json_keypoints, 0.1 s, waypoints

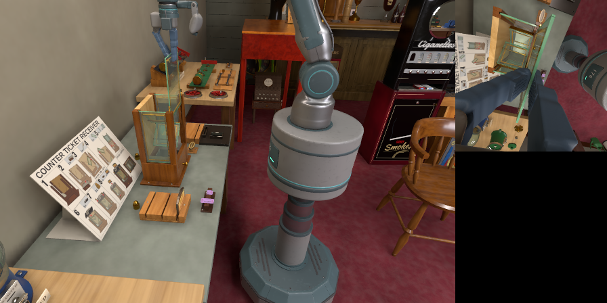R 555 -97 512, 0 0 -100, -99 13 0, 3. Base. Camera 414 949 743, -6 -85 -52, -100 5 2
{"arm": {"points": [555.7, -97.3, 631.6, 566.8, -98.7, 511.6, 543.7, -95.7, 511.7]}, "base": [0.0, 0.0, 0.000]}

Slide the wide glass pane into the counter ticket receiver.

{"arm": {"points": [557.0, -96.9, 567.8, 565.1, -98.3, 447.7, 545.3, -95.6, 448.0]}, "base": [-0.6, -0.9, 0.000]}
